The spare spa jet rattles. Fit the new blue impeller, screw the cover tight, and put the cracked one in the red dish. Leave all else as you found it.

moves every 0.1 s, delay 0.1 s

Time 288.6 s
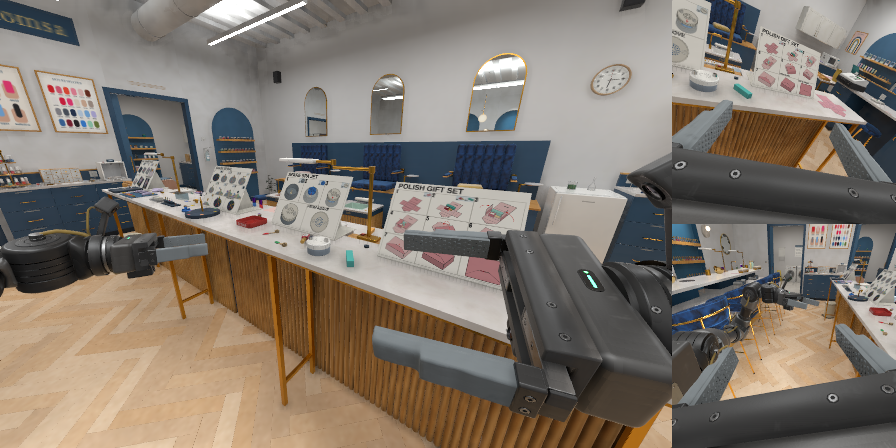C518 R511526295409507541539477589110e627553272 L433546362586507551551483416110e360594296 E524518

hold
R500499500 L500499500
R500496500e500496500 L500496500e500496500
R500492500e500492500 L500491500e500492500
R500487499e500488500 L500487499e500488500
R500484499e500484500 L500484499e500485500
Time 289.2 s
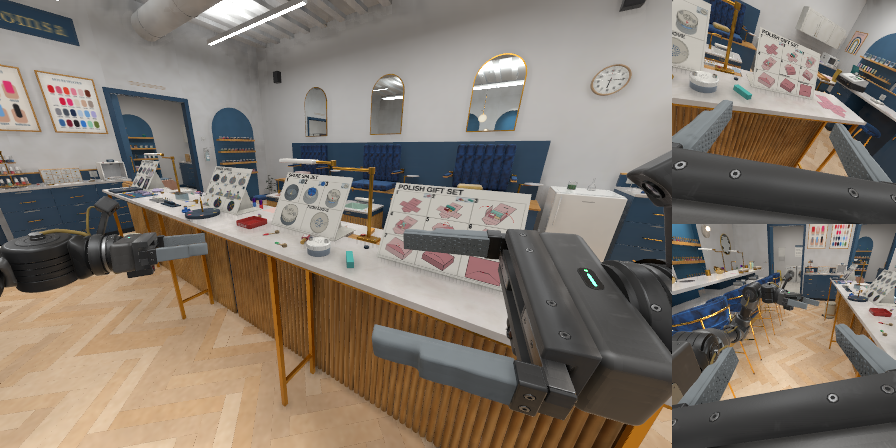C518 R511526295409507541539477589110e627553272 L433546362586507551551483416110e360594296 E524518

R500480500e500480500 L500480500e500480500
R500477500e500477500 L500477500e500477500
R501474500e500475500 L500474500e499475501
R501475499e500476500 L501475500e499476501
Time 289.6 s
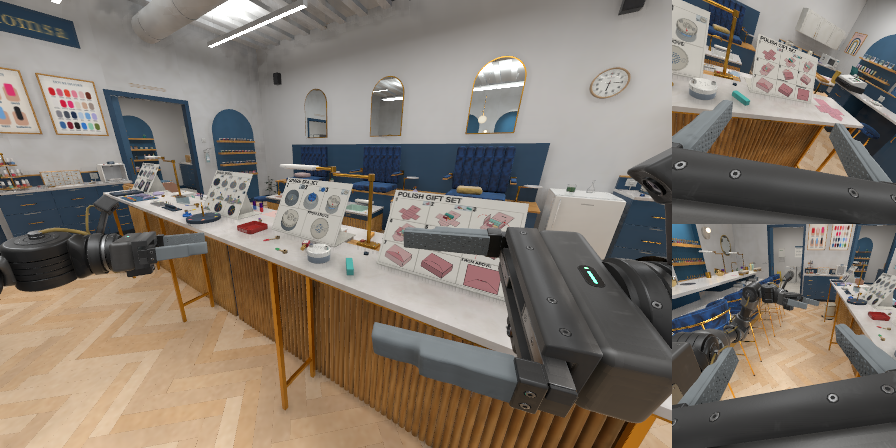C518 R511526295409507541539477589110e627552272 L433545362586507551551483416110e360593296 E524518

R500478499e500478500 L501478500e500478500
R500479500e500478500 L500479500e500479500
R500478500e500478500 L500478500e500478500
R500478500e500478500 L500478499e500478500
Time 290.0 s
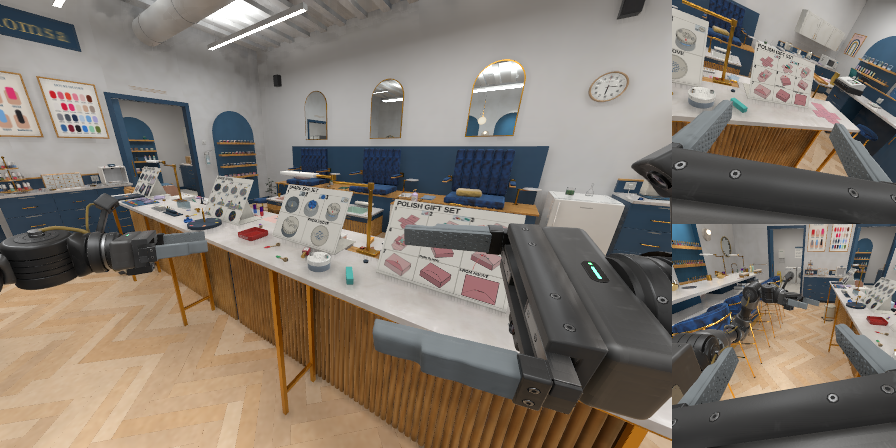C518 R511525295409507541539477589110e627552272 L433545362586507551552483416110e360593296 E524518

R500478500e500478500 L500478499e500478500
R500479500e500479500 L500478500e500479500
R500478500e500479500 L500478500e500478500
R500479500e500479500 L500479500e500479500
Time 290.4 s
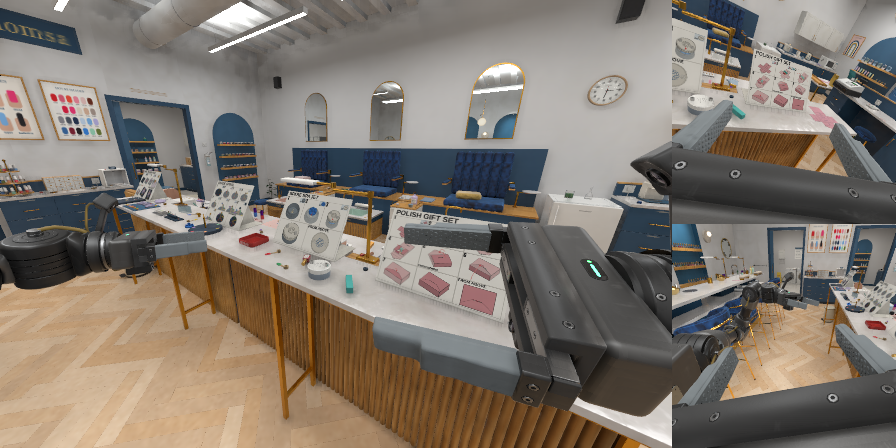C518 R511525295409507541539477589110e627552272 L433544362586507551551483416110e360592296 E524518

R500480499e500480500 L500480500e500480500
R500480499e500480500 L500480500e500480500
R500480500e500480500 L500479500e500480500
R501480500e500480500 L500480499e500480500
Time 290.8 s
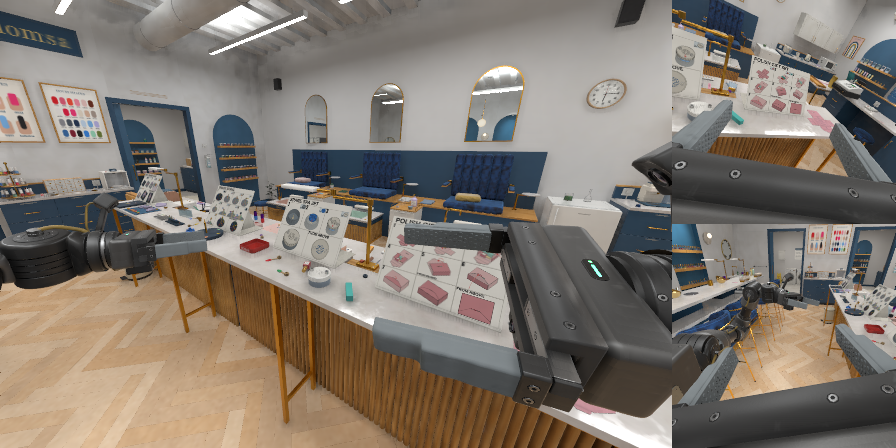C518 R511525295409507541539477589110e627551272 L433544362586507551551483416110e360592296 E524518

R501480500e500480500 L500480500e500480500
R500480500e500480500 L501480500e500480500
R500480500e500480500 L500480500e500480500
R500480500e500481500 L500481499e500481500
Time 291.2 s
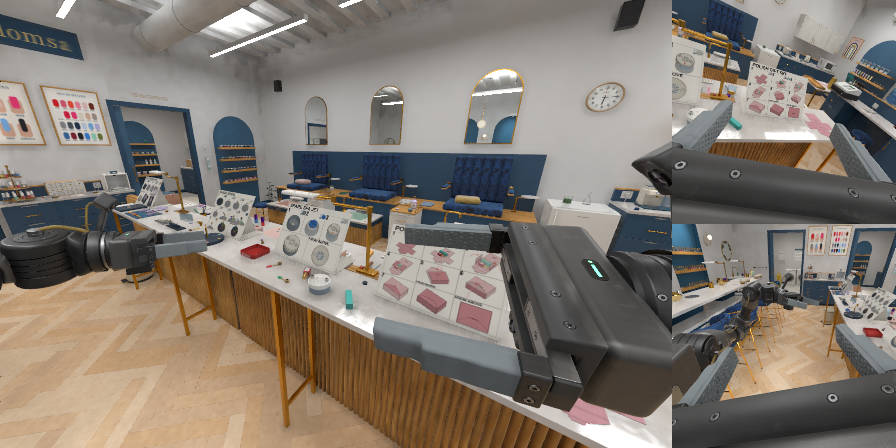C518 R511525295409507541539477589110e627552272 L433544362586507551551483416110e360592296 E524518

R500481499e500481500 L500480500e500481500
R500481499e500481500 L500481500e500481500
R500481500e500481500 L500481500e500481500
R500482500e500482500 L500482499e500482500
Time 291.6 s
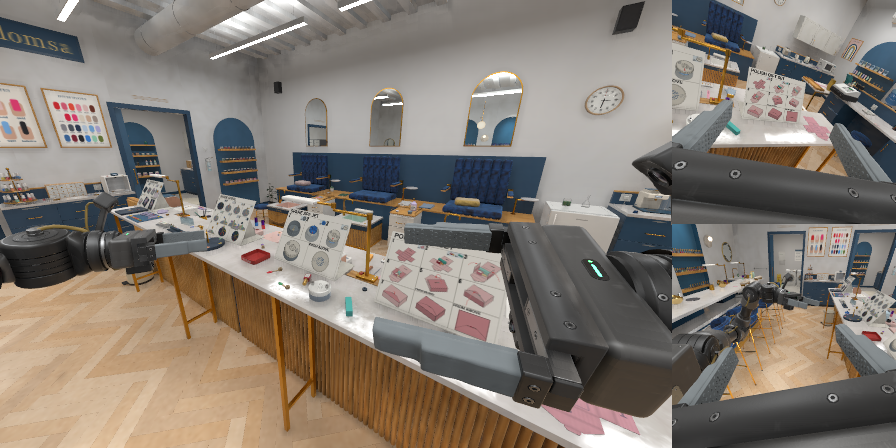C518 R511525295409507541539477589110e627551272 L433544362586507551551483416110e360592296 E524518

R500482500e500482500 L500482500e500482500
R500481500e500482500 L500481500e500482500
R501482500e500483500 L501482500e501482500
R501480499e500480500 L501479500e500480500
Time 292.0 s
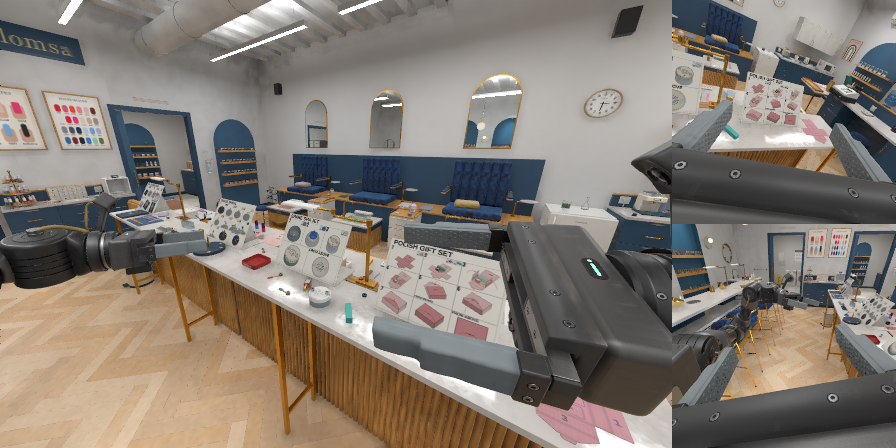C518 R511524295409507541539477589110e627551272 L433544362586507551551483416110e360592296 E524518

R500479499e500479500 L500479500e500479500
R500479500e500479500 L500479499e500480500
R500480500e500480500 L500480499e500480500
R500481500e500481500 L500481500e500481500
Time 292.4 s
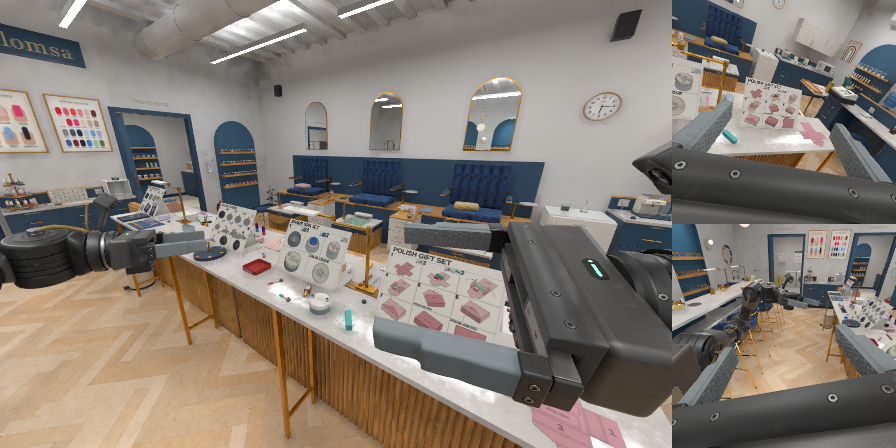C518 R511525295409507541539477589110e627551272 L433544362586507551551483416110e360592296 E524518

R500483500e500483500 L500483500e500482499
R500485500e500485500 L500485500e501485499
R500489500e501489500 L500489500e502489499
R500493500e500493500 L500493500e501493499
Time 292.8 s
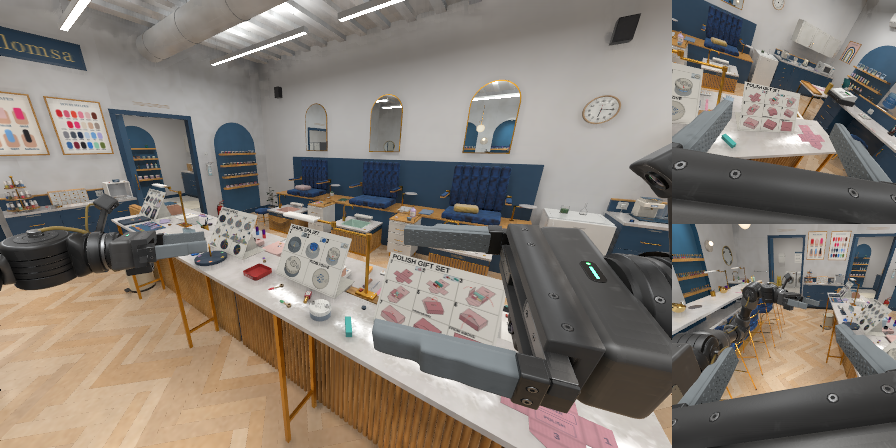C518 R511525295409507541539477589110e627552272 L433545362586507551551483416110e360593296 E524518

hold
hold
hold
hold
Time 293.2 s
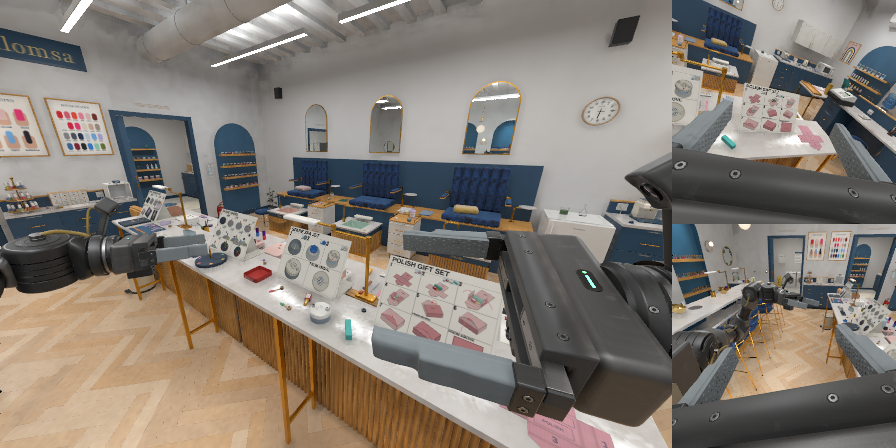C518 R511526295409507541539477589110e627553272 L433546362586507551552483416110e360594296 E524518

hold
B501500503
R501500499 B502500509
B504500517
B506500526
